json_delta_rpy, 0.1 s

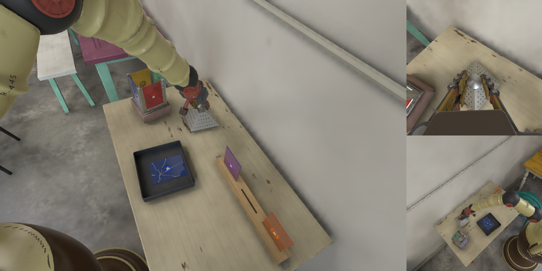R 620 569 97, 32 42 -85, 79 -62 -1, 36. Camera 447 -62 724, 18 59 -79, 97 -23 5

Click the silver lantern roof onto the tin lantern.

{"arm": {"position": {"x": -1.1, "y": 0.6, "z": 14.9}, "grip": 0.00}}
